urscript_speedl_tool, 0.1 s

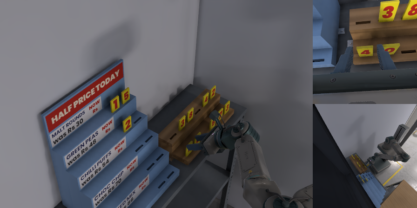R 138 1032 996, -63 62 46, 59 0 81, 46. Camera 1121, 0 65 76, 100 0 0

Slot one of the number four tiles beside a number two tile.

speedl(in_tool([-0.015, -0.003, 0.048, 0.00, 0.00, 0.00]), a=5)
rq_move(149)
